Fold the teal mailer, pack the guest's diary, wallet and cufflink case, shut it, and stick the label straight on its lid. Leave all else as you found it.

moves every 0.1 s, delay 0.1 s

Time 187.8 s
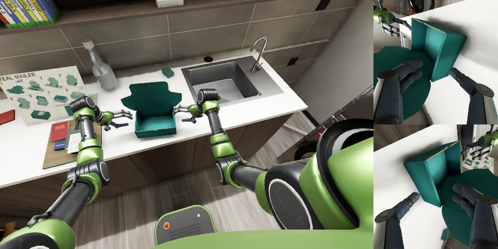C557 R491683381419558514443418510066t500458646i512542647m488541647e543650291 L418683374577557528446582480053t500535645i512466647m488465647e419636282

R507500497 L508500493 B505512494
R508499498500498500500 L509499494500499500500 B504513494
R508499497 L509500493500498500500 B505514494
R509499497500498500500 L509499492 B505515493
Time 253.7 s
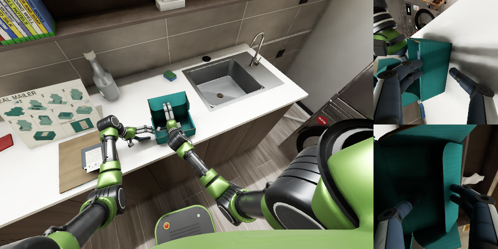C557 R473672387471485595504401485054t500464645i512535647m488536647e543657264 L448696359585548523453588488053t500536645i512466647m488466647e432649266

hold
Rm500495499 Lm500514497
Ri500496500
R501499500
R504493495501500500500
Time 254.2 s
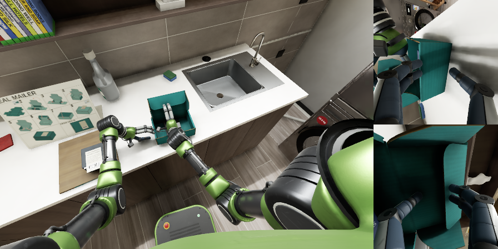C557 R473673387471489595503401489052t500464645i512533646m488534646e542657264 L448696359585548522453588488053t500536645i512466647m488466647e432649266

R508486489i500497500
R511481484501500501500i500498500m500498500
R513479483i500499500m500499500 L501504498
R514479483498500500500i500501500m500500501 L501495498
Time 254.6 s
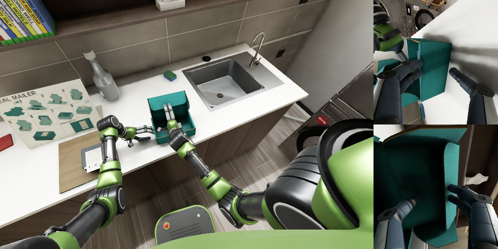C557 R474671384471488595503401488050t500464645i512532646m488531646e545658261 L448696359585548522453588488053t500536645i512465647m488466646e432649266

R514481485496500499500m500501500 L499484500499500503500
R510486489m500501500 L490469505502501506500m500512498
Ri500502500m500501500 L481456512506502510500i500508498m500505499
Rm500501500 L474446518508503511500i500491502m500492502
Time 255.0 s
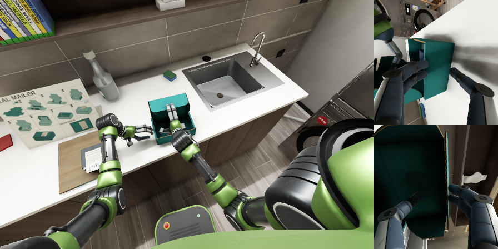C557 R479663378471491595503400492051t500464645i512532646m488533646e549658255 L447692359583551522451586488040t500536645i512479644m488477644e432649265

Rm500501500 L473443521508503511500i500486502m500488502
Rm500501500 L477442526507503510500i500487502m500489502
L484443530506503509500i500492501
L497445535506503509500
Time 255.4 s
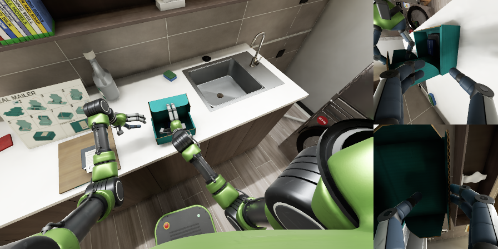C557 R479663377471491595503400492052t500464645i512534646m488534647e549658255 L438673366577559525440580498050t500536645i512469646m488469646e429645272

L510450538505503508500
L527459540505502507500
L541470538504501506500
L551484531503501504500
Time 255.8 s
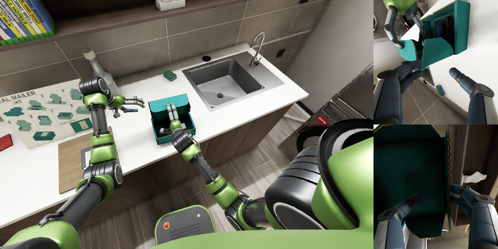C557 R479663377471491595503400492053t500464645i512534646m488535647e549658254 L440656379572564526432574505053t500536645i512466646m488466646e430637284

L555493524503501503500
L552501515
R501501497499500499500 L545504506
R504503487495500498500 L532504490
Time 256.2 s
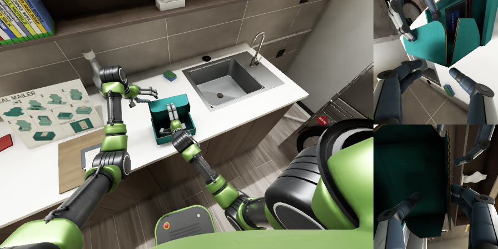C557 R479663377471491595503400492053t500464645i512534646m488535647e549658254 L455652388570567527429570508053t500536645i512466647m488466646e437632291

R507507477489500496500 L521504476
R509511470485500495500 L513504469
R510513467482500494500m500499500 L509505468
R510516467480500494500 L508506471
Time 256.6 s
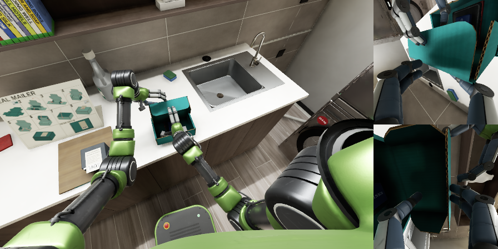C557 R481665372471499596500400499053t500464645i512535646m488535647e551658251 L466654384569567528429570508053t500536645i512466647m488466646e441637286

R509517469479500494500 L508509474
R509520472479500494500 L508511476
R508523474479500493500 L507513476
R507526476480500493500 L507514476
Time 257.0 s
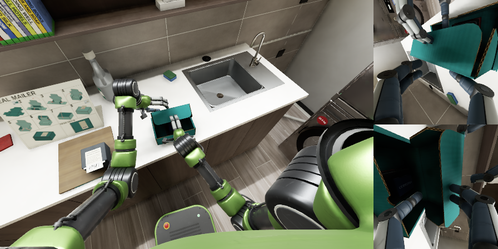C557 R484672361472527592493404526053t500464645i512535646m488535647e553658249 L469657374569567528429570508053t500536645i512466647m488466646e442642278

R506528479480500494500m500498500 L507515476
R504531486482500494500i500499501 L507517478
R502532492484500495500i500499500 L506519480t500499501
R501529496 L505519483
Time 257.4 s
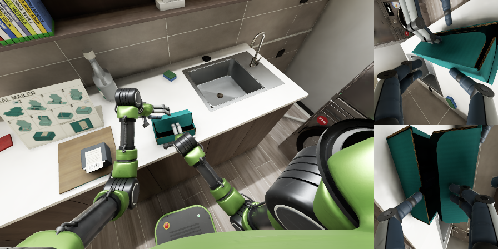C557 R487682353475549583486413547053t500464645i512534647m488535647e552658250 L471662367569567528429570508053t500536645i512466647m488466646e443647271

R501524497 L504517486
R501521497 L504517488
R502518496499500500500i500501500m500501500 L504516490
R501511497 L503511492
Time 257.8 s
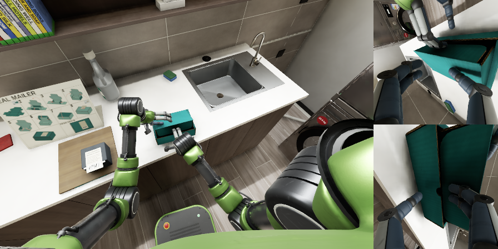C557 R487691352476557579484418554052t500464645i512533646m488533647e552658251 L473668362569567528429570508052t500535646i512466647m488466646e444650264

Rm500502500
Ri500502500 L500502498t500501499
Rm500503500 L500501499t500502499
Ri500503500
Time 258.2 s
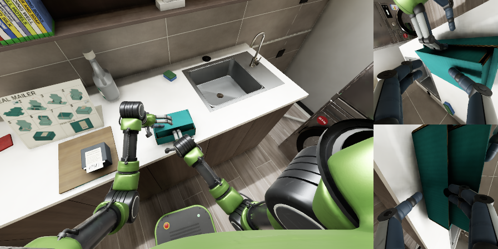C557 R487694351476557578484418555051t500464645i512533646m488533646e552658251 L473671360569567528429570509051t500534646i512466647m488466646e444651262

R500499498i500503501 Lt500503500
R502497493
R505494488i500503501m500503501 L500501498t500504500
R510491484 L501505497t500504501
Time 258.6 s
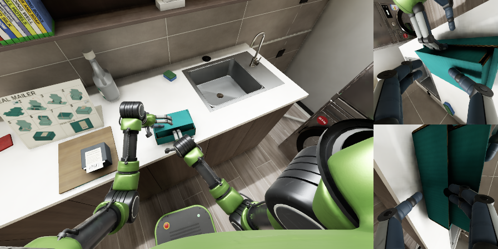C557 R487694351476557578484418555052t500464645i512534646m488534646e552658250 L473671360569567528429570509051t500534645i512466647m488466646e444651262

R516489484m500499500 L501510495
R524486486i500499500 L501513494500500501500t500504501
R528482491500497499500 L501515494
R525474506501487498500 L501515494
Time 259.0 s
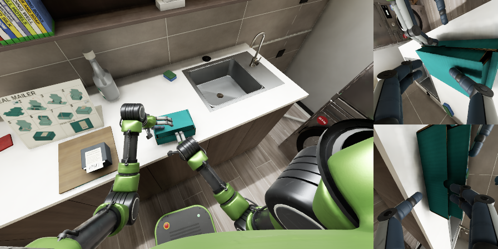C557 R491691346476557578484418555054t500464645i512536647m488536647e556657245 L473673359569567528429570508052t500535645i512466647m488466646e444652260

R518465524502476497500 L501516495
R513459537502465495500 L501516496t500502500
R509458544502457494500 L501516498
R507465548502452493500 L501514498t500501500
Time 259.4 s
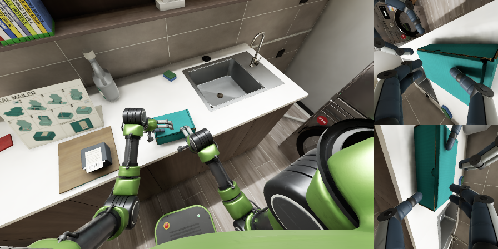C557 R499680351460558571469418548053t500464645i512535647m488534647e553657246 L473679358569567528429570509054t500537646i512466647m488466646e444653258

R506474550502449493500 L500512498
R506484550502449493500 L501511498
R508491549502451493500 L502511498
R510497545502455494500 Lt500507501
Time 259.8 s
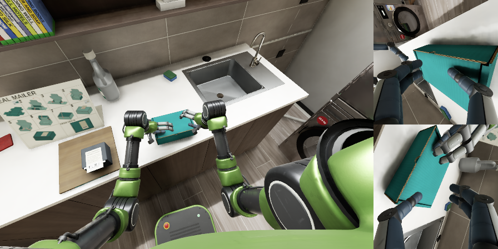C557 R501671365434560545444421525053t500464645i512535647m488534647e546656271 L473682358569567528428569509049t500532645i512466647m488466646e444653257

R510499539502461495500 Lt500510502
R507500525502475496500 Lt500512503
R504499511501488498500 Lt500514503
Lt500516503
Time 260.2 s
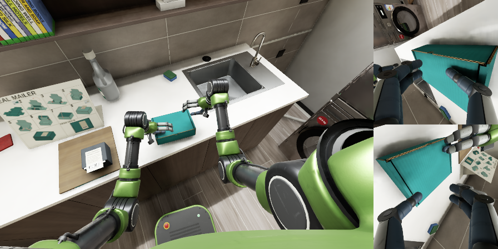C557 R504670381424565506435425488053t500464645i512535647m488534647e545649294 L473683358568568528428569509045t500528643i512466647m488466646e444653256

Lt500517503
Lt500518503
L504505498t500503503i500505500m500505500
L503496498t500498502i500512500m500512500
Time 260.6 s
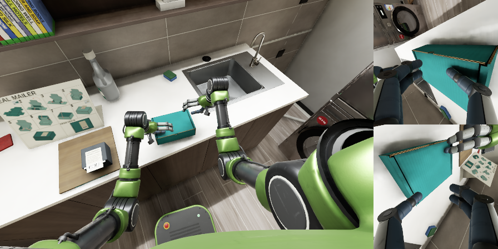C557 R504670381425566504435426486053t500464645i512535647m488534647e544648296 L473683358568568528428569509047t500530644i512466647m488466646e444653257

L501485497t500497501i500512500m500512500
L497473497t500496500i500505500m500505500
L490469493500498498500t500497500i500501500
L476481481499491496500t500493498i500503499m500503499
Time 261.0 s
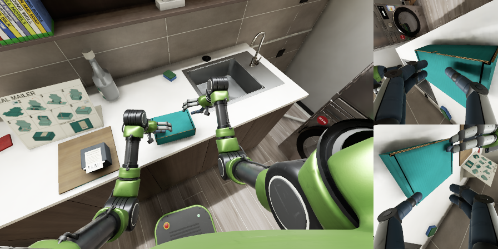C557 R504670381425566504435426487053t500464645i512535647m488534647e544648295 L473679357568568527428569508033t500526646i512476647m488477647e444653256

L463495470498483493500t500498500i500503500m500503500
L453505461498477490500t500495498i500504499m500504499
L449507459498474489500t500501500i500499500m500499500
L447508458497473488500t500496499i500502499m500502499
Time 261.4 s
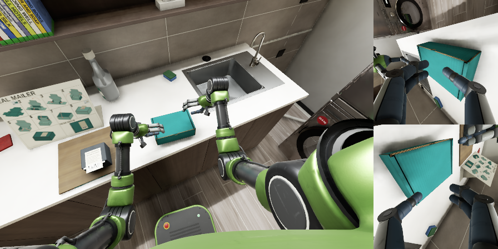C557 R504670381425565504435425487053t500464645i512535647m488534647e544648295 L462675349568564537433574496026t500522645i512479646m488479646e441655247

L447508458497472489500t500502501i500500501m500500501
L447509458497472489500m500500501
L448509458497471489500
L448508458497471488500
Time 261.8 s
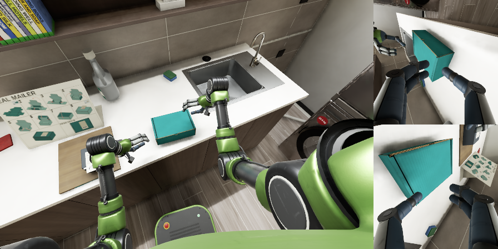C557 R504670381425565504435426487053t500464645i512535647m488534647e544648295 L444678336560556557449582473025t500521645i512479647m488479647e442658229

L448508457496471488500
L448508458496472489500
L448508459497472489500
L447507461497472490500
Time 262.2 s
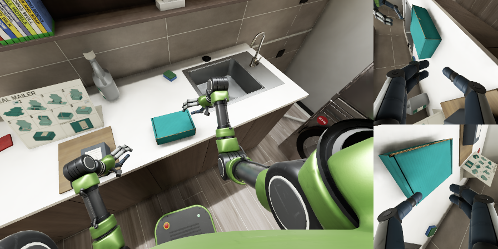C557 R504670381425565504435426487053t500464645i512535647m488534647e544648295 L427681324547552571470586458027t500522645i512479647m488479647e448657217

L447506462497472489500
L447505465497473489500
L449505469497474490500
L453504475497477491500
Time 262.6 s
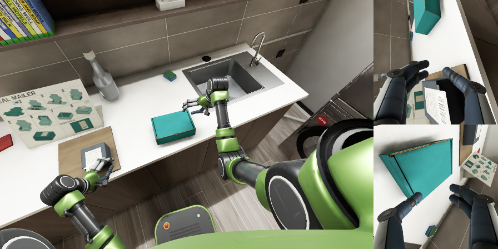C557 R504670381425565504435426487053t500464645i512535647m488534647e544648295 L406683310526550583501586449027t500522645i512479647m488479647e455656216

L461504480497481493500
L475502488498488496500
L488501494499494498500
hold
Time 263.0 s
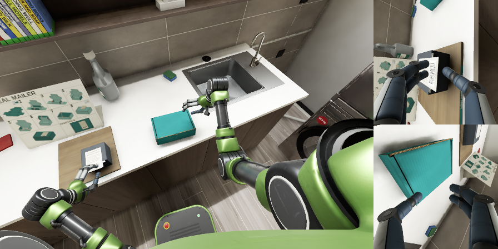C557 R504670381425566504435426487053t500464645i512535647m488534647e544648295 L392685303511550586520583448027t500522645i512479647m488479647e454657220

hold
L501499499
hold
hold
L501499498
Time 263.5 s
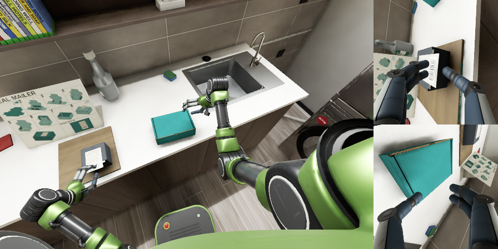C557 R504670381425566504435426487053t500464645i512535647m488534647e544648295 L390685302509551586522583449027t500522645i512479647m488479647e454657220

hold
hold
hold
L500500500
L498501504500501500500
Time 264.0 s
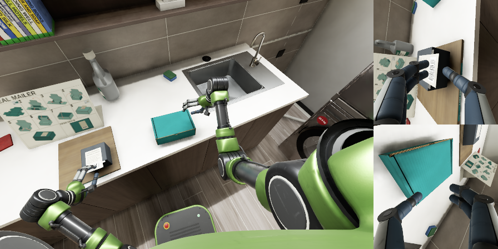C557 R504670381425566504435426487053t500464645i512535647m488534647e544648295 L391685302509551586522583449027t500522645i512479647m488479647e454657220

L495501509500502500500
L494502512
L494502512
L496501509
